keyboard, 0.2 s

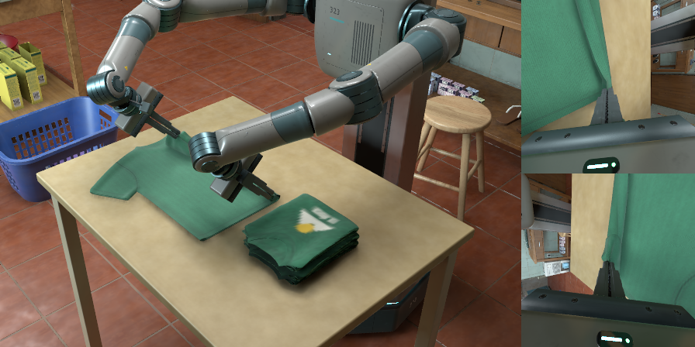R -229 855 1434, 50 74 45, -55 68 -49, 2. L 19 903 1229, 50 74 45, 55 -68 49, 2. Base. Camera 936, 0 57 82, 100 -1 0

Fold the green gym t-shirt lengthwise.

R> d2 f5 w1 x2 L> d1 w1 x2
